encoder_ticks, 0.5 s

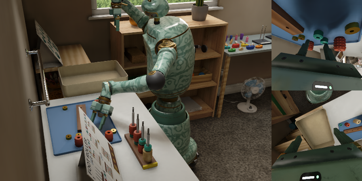R joints 143 31 -82 110 -94 129 -140, 351 -101 411, 1 0 -100, -1 100 0, 110. L joints 92 70 -105 110 63 -95 138, 526 479 56, 39 55 -74, -81 59 0, 49. Torso joints 233. Base. Camera 522 1743 933, -14 -87 -47, -99 16 1
3675,2396,1114,3296,984,3516,452,110,3100,2843,859,3299,2769,972,3616,49,233,0,0,2048

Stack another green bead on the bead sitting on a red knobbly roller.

3675,2396,1113,3296,984,3516,451,110,3087,2834,857,3286,2759,981,3624,49,233,0,0,2048
